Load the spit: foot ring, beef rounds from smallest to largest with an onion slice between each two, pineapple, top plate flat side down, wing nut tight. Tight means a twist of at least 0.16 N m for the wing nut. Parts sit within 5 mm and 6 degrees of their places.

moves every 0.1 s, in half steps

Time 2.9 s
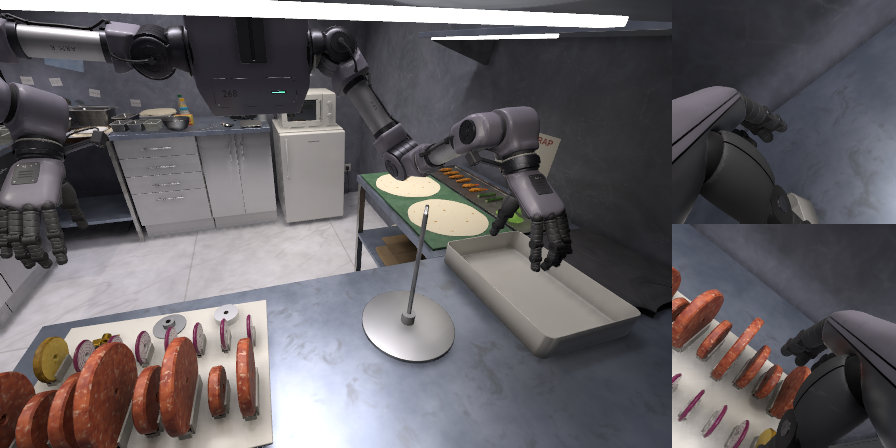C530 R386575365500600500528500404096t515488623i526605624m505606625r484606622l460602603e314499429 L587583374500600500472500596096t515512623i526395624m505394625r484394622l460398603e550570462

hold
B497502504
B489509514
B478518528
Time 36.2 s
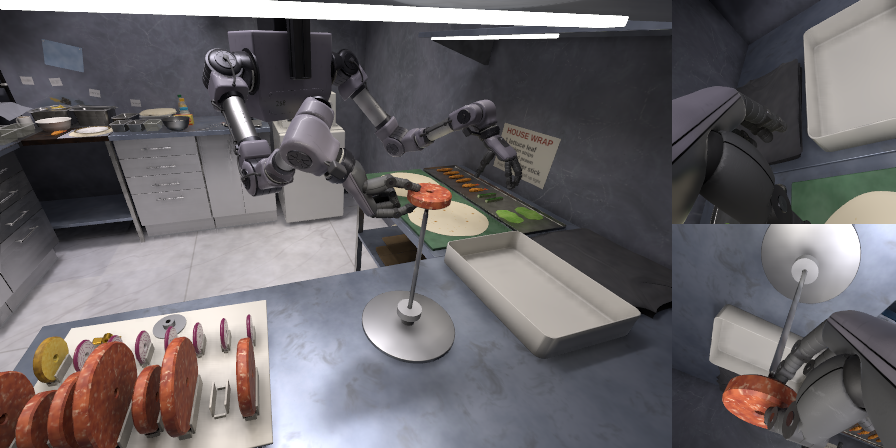C530 R538563385600496508503599511006t515532624i522562625m505545563r488543556l472540551e454577444 L633596493500600500437500578096t515512623i526395624m505394625r484394622l460398603e563584560

R500542500
R500550500
R500558500
R500574500
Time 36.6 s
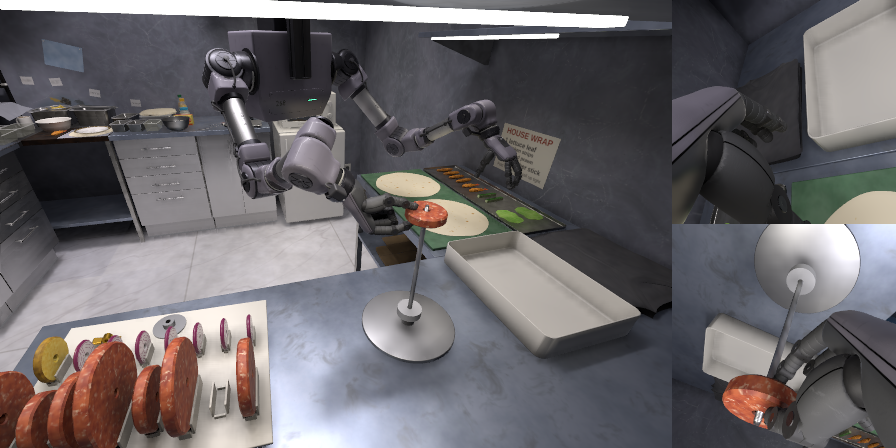C530 R538573385600497508503599511006t515532624i522562625m505545563r488543556l472540551e453580447 L633596493500600500437500578096t515512623i526395624m505394625r484394622l460398603e563584560

R500590500
R499602502
R499602502
R500606500
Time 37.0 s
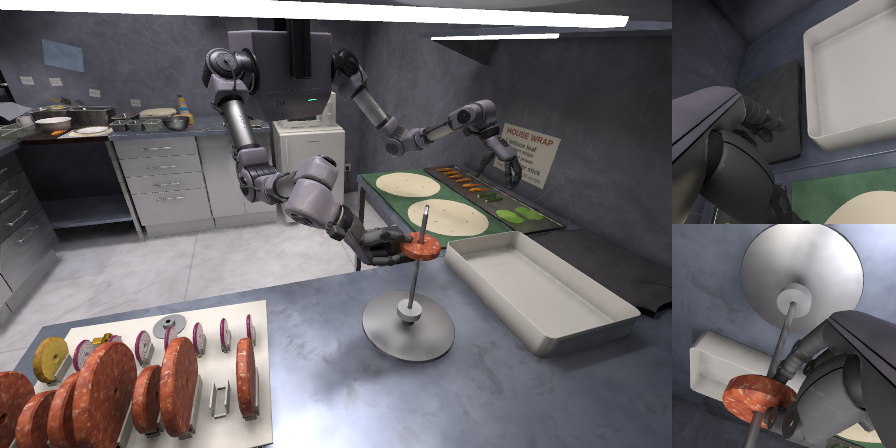C530 R538593385600496508503599511006t515532624i522562625m505545563r488543556l472540551e450585451 L632596493500600500437500578096t515512623i526395624m505394625r484394622l460398603e563584560

R500606500
R500600500499502502500
R498600499498502506500
R500582500499500514500
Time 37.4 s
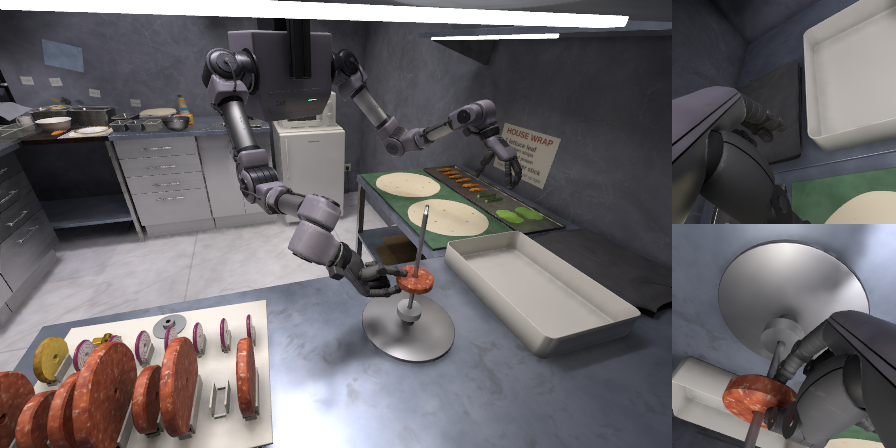C530 R538615385600498507502599511006t515532624i522562625m505545563r488543556l472540551e450586453 L632596493500600500437500578096t515512623i526395624m505394625r484394622l460398603e563584560

R500564500499500519500t503511497i499489496
R503536500498500516500t501504499i500496499
R500520500500502510500t500499500i500501500
R500506500501502506500
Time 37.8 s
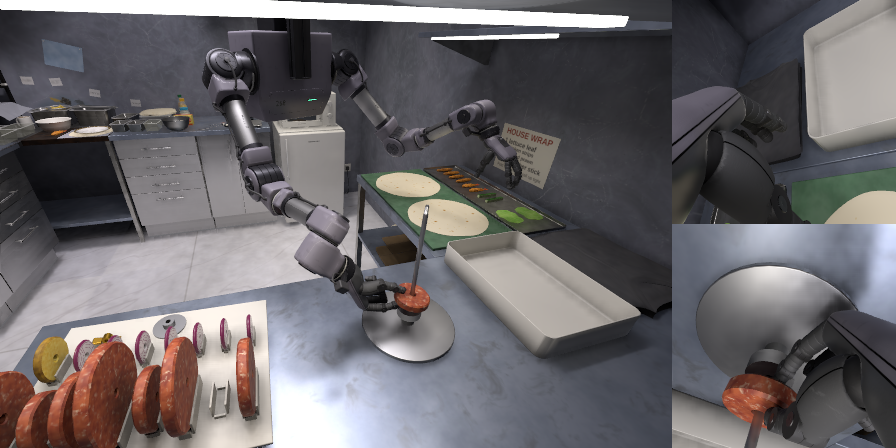C530 R539625385599508507491599510007t515532624i522563625m505545563r488543556l472540551e453584452 L633596493500600500437500578096t515512623i526395624m505394625r484394622l460398603e563584560

Rt500499500
Rt500499500i500500499
R500500500t500498500i500501500
Ri500501500
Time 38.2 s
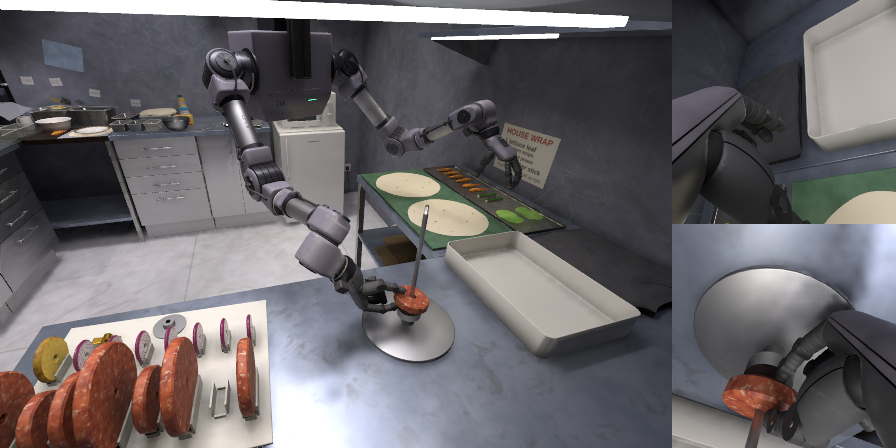C530 R538625385599509507490599510010t514530624i522565625m505545563r488543556l472540551e453584452 L633596493500600500437500578096t515512623i526395624m505394625r484394622l460398603e563584560

R493504500i500501500
R486506499
R474510498
R464510496
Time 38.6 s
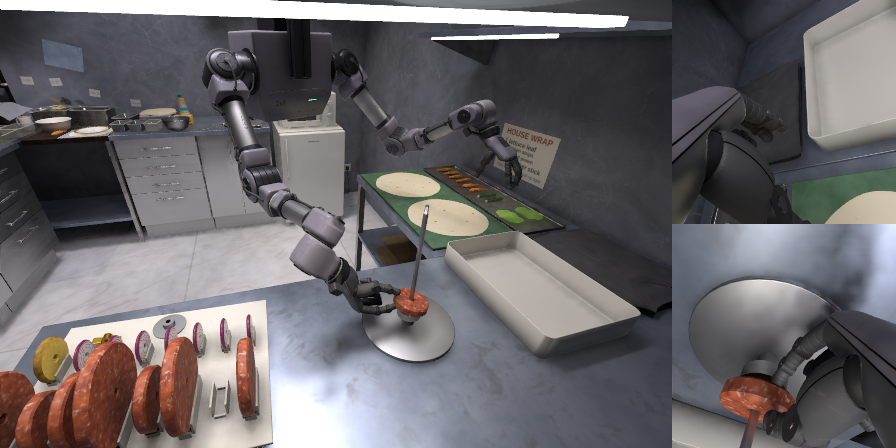C530 R535627385599509507490599510011t514529624i522566625m505545563r488543556l472540551e451585453 L633596493500600500437500578096t515512623i526395624m505394625r484394622l460398603e563584560

R449500495i500499500
R436488495499500502500t501498500i500500501m500499511r500497510l501497509
R434482496495500514500t501500500i500500501
R438484497489502524500t501508498i499494498m500500508r500498507l500499506
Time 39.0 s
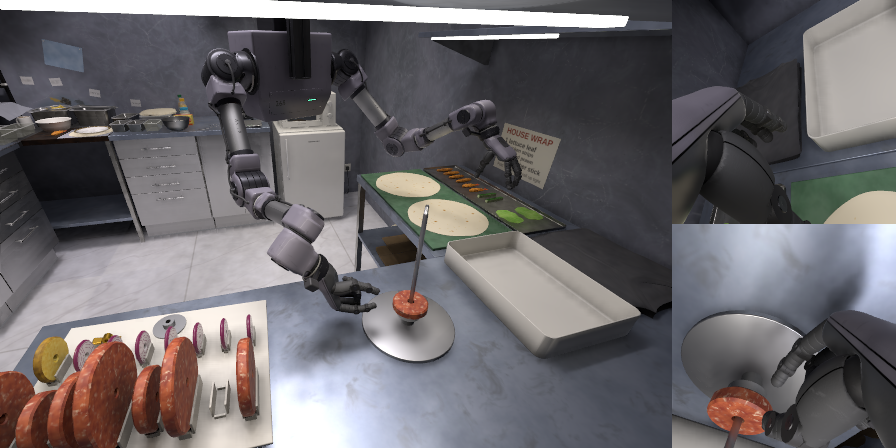C530 R522625384599516506484598508011t515529624i522566626m505543573r489540565l473537559e442590454 L632597493500600500437500578096t515512623i526395624m505394625r484394622l460398603e563584560

R447488498487504531500t500500501i500498499m500500503r500500502l500500502
R447494501488504533500t500507498i499491497m500500499r500500499l500500499
R447496498488506536500t499497501i500503501m500500501r500500501l500500501
R447496498488508536500t500501500i500502501
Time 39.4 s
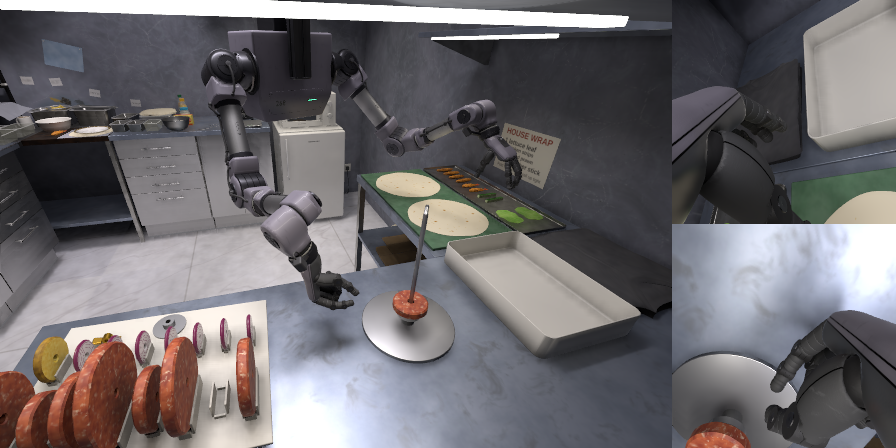C530 R510624384592539500461592501005t515533623i522562624m505543574r489540565l473538559e440593458 L632596493500600500437500578096t515512623i526395624m505394625r484394622l460398603e563584560

R450494500488508536500t501508498i500495499m500500499r500500499l500500499
R450496500488510536500t500498501i500501501m500500501r500500501l500500501
R451496499488512536500t500502500i500498500m500500501r500500501l500499500
R452496502488512536500t499494502i500504502m500500501r500500501l500500501
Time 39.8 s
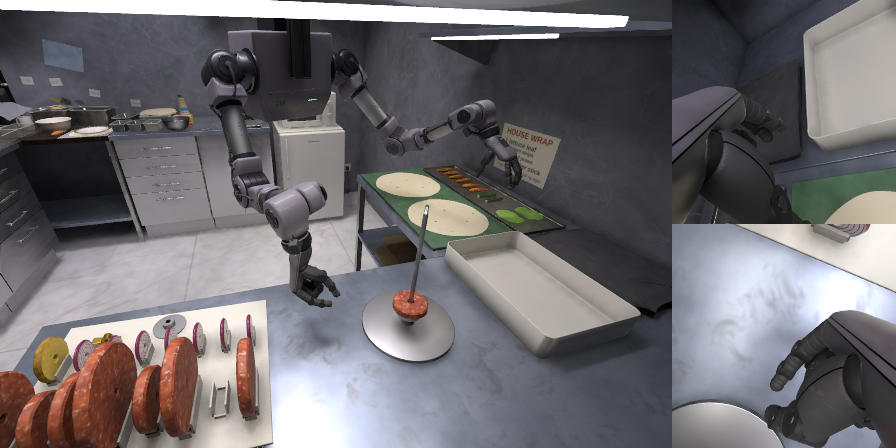C530 R498624383579561489438579497003t515534624i522561625m505543575r489540566l473537560e442594461 L632596493500600500437500578096t515512623i526395624m505394625r484394622l460398603e563584560

R452496502488514533500
R453498500488514533500
R453498500487514535500t500498500
R454498501487514535500
